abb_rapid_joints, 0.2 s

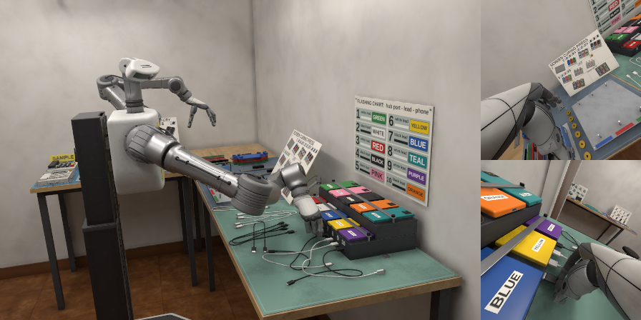R joints 52 51 -67 105 46 -114 159, 626 -335 24, 16 -3 -99, -10 -99 1, 0, tips 19 44 123, 20 58 124, 7 48 68, -11 47 60. L joints 77 139 -73 129 -70 52 -170, 355 449 333, 0 0 -100, -100 0 0, 104, tips 9 10 133, 25 -112 135, 6 -113 135, -11 -113 131. Torso joints 713. Base. Camera 87 -1536 633, 22 95 -24, 97 -24 -5
T_ROB_R: MoveAbsJ [52.3,51.0,-67.4,105.4,46.2,-114.1,159.2], vmax, fine, tool0;
T_ROB_R: g_MoveTo 0.0;
T_ROB_R: Set_thumb [18.5,44.1,122.7];
T_ROB_R: Set_index [19.8,58.0,123.8];
T_ROB_R: Set_middle [6.7,48.4,68.2];
T_ROB_R: Set_ring [-10.7,46.8,60.1];
T_ROB_L: MoveAbsJ [77.0,138.6,-72.7,128.8,-70.2,51.5,-169.5], vmax, fine, tool0;
T_ROB_L: g_MoveTo 103.7;
T_ROB_L: Set_thumb [8.8,9.9,133.1];
T_ROB_L: Set_index [24.9,-112.4,134.8];
T_ROB_L: Set_middle [6.5,-112.6,135.3];
T_ROB_L: Set_ring [-11.4,-113.2,131.3];
Set_torso [712.8];
Set_base [0.0,0.0,0.0];

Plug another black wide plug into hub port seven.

T_ROB_R: MoveAbsJ [52.4,50.8,-67.4,104.9,46.1,-113.8,159.0], vmax, fine, tool0;
T_ROB_R: Set_thumb [19.5,53.1,118.7];
T_ROB_R: Set_index [21.1,50.0,119.8];
T_ROB_R: Set_middle [6.6,48.4,68.1];
T_ROB_R: Set_ring [-10.7,46.9,60.0];
T_ROB_L: MoveAbsJ [76.9,138.5,-72.6,128.7,-70.3,51.5,-169.4], vmax, fine, tool0;
